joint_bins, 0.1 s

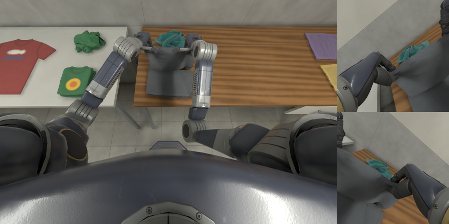R joints -38 32 37 91 -11 -57 -6, 634 -98 986, 37 9 -92, 93 3 38, 4, tips 15 32 124, 22 51 126, 4 52 126, -13 48 122, -28 49 109. L joints 33 45 -63 88 16 -53 34, 644 100 986, 36 -14 -92, -92 13 -38, 4, tips 16 -33 125, 21 -52 126, 5 -53 126, -13 -49 123, -28 -49 109. Torso joints 630. Base. Head 0 69. Camera 91 1 1464, 36 0 -93, 0 -100 0

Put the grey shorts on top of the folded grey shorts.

124 120 129 132 129 132 132 0 128 128 128 128 128 128 128 128 128 128 128 128 128 128 128 132 122 125 133 124 128 128 0 128 128 128 128 128 128 128 128 128 128 128 128 128 128 128 128 128 128 128 128 128
